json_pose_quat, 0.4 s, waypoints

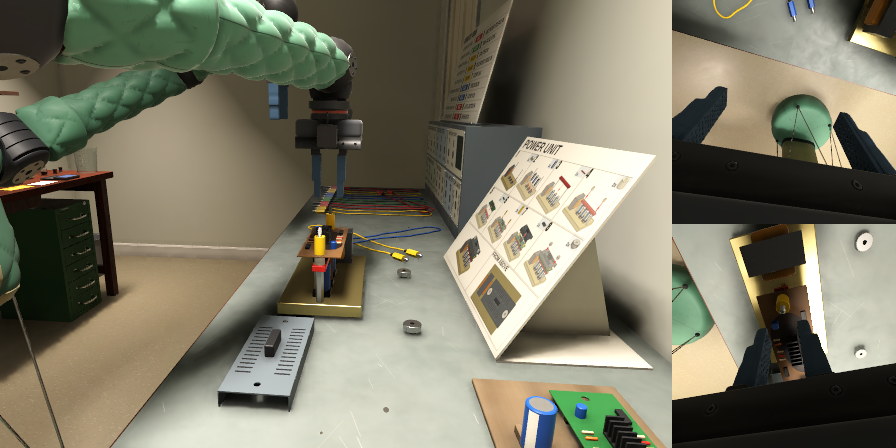R 799 66 976, 0 0 -100, 100 -5 0, 28. L 672 315 1104, 0 0 -100, 0 -100 0, 110. Camera 841 -710 1107, -4 97 -24, 100 4 1
{"right": {"position": [0.799, 0.066, 0.976], "rotation": [0.001, -0.724, -0.689, 0.000], "gripper": 0.028}, "left": {"position": [0.672, 0.315, 1.104], "rotation": [0.000, 1.000, 0.000, -0.001], "gripper": 0.110}}

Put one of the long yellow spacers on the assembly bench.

{"right": {"position": [0.801, 0.080, 0.976], "rotation": [0.001, -0.724, -0.690, -0.002]}, "left": {"position": [0.672, 0.314, 1.105]}}
